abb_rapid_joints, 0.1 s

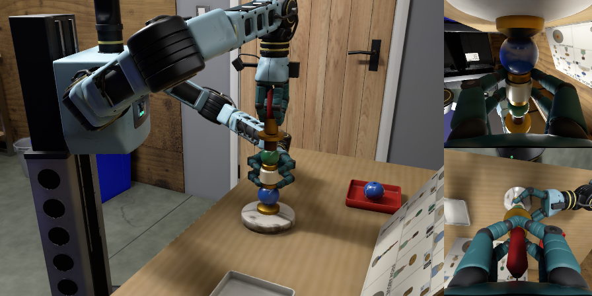R joints 124 46 -102 102 116 -98 -13, 439 -179 256, 0 0 -100, 35 94 0, 0, tips 20 -2 127, 19 5 129, -19 5 129, -19 -6 130. L joints 56 15 -77 74 -26 46 -9, 438 -176 115, -22 -98 0, 98 -22 0, 29, tips 19 25 130, 19 -21 130, -19 -25 130, -19 27 131. Torso joints 579. Base. Camera 339 -1013 495, -1 94 -35, 100 1 -1
T_ROB_R: MoveAbsJ [124.5,45.7,-101.5,102.2,116.2,-98.2,-13.3], vmax, fine, tool0;
T_ROB_R: g_MoveTo 0.0;
T_ROB_R: Set_thumb [20.4,-1.6,127.3];
T_ROB_R: Set_index [18.6,5.0,129.1];
T_ROB_R: Set_middle [-18.6,4.7,128.8];
T_ROB_R: Set_ring [-18.6,-5.9,129.8];
T_ROB_L: MoveAbsJ [56.3,14.7,-77.1,73.8,-26.1,45.9,-8.7], vmax, fine, tool0;
T_ROB_L: g_MoveTo 29.3;
T_ROB_L: Set_thumb [18.5,24.6,129.7];
T_ROB_L: Set_index [18.6,-20.9,129.6];
T_ROB_L: Set_middle [-18.6,-25.4,129.9];
T_ROB_L: Set_ring [-18.6,27.3,130.7];
Set_torso [579.1];
Set_base [0.0,0.0,0.0];

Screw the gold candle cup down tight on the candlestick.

T_ROB_R: MoveAbsJ [125.1,45.7,-102.2,102.2,116.6,-97.9,-3.1], vmax, fine, tool0;
T_ROB_R: Set_thumb [18.4,2.4,126.3];
T_ROB_R: Set_index [18.6,-8.0,123.1];
T_ROB_R: Set_middle [-18.6,-7.4,122.8];
T_ROB_R: Set_ring [-18.6,9.1,122.8];
T_ROB_L: MoveAbsJ [56.3,14.7,-77.1,73.9,-26.1,45.8,-8.6], vmax, fine, tool0;
T_ROB_L: g_MoveTo 14.3;
T_ROB_L: Set_thumb [18.5,14.8,126.9];
T_ROB_L: Set_index [17.6,-6.8,125.3];
T_ROB_L: Set_middle [-18.6,-3.5,122.1];
T_ROB_L: Set_ring [-19.6,3.4,122.8];
Set_base [0.0,0.1,0.0];
